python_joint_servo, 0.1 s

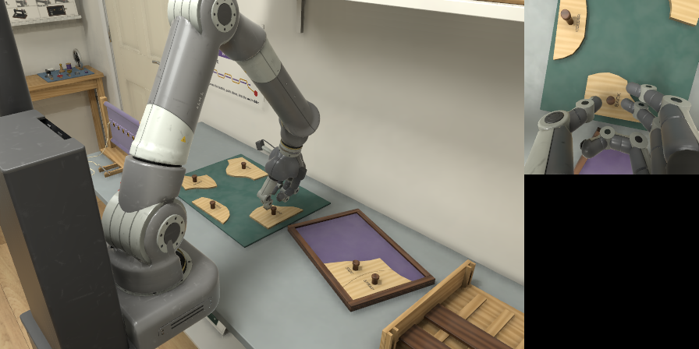R joints -16 25 -9 116 18 50 -35, 525 150 65, -3 28 -96, 99 12 0, 32, tips 0 -29 176, 30 33 178, 0 27 178, -30 -25 119. Torso joints 691. Camera -224 -632 733, 59 65 -48, 74 -67 -1
arm.servo_j([-0.284, 0.442, -0.156, 2.020, 0.306, 0.869, -0.612])
arm.gripper.move(0.032)
arm.move_thumb(0.000, -0.029, 0.176)
arm.move_index(0.030, 0.033, 0.178)
arm.move_middle(0.000, 0.027, 0.178)
arm.move_ring(-0.030, -0.025, 0.119)
torso.move(0.691)

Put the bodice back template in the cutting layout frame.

arm.servo_j([-0.278, 0.460, -0.149, 2.023, 0.323, 0.848, -0.619])
arm.move_thumb(0.000, -0.030, 0.176)
arm.move_middle(0.000, 0.026, 0.178)
arm.move_ring(-0.030, -0.026, 0.118)
